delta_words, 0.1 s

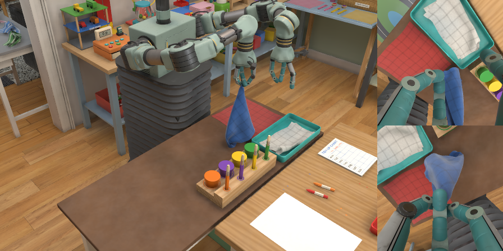R 215 744 1317, 2 100 -6, -96 3 27, 10, tips 0 -4 144, -5 9 140, 21 -13 130. L 373 744 1355, 2 100 -5, 51 -5 -86, 40, tips 0 71 147, 4 1 146, -7 -6 149. Base. Camera 1009, -1 59 81, 100 1 0

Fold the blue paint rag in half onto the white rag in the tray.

R right 0 tipaway 0 open 8t500515491i491483488m500500500 L right 0 close 8t500491500i499498500m503503498
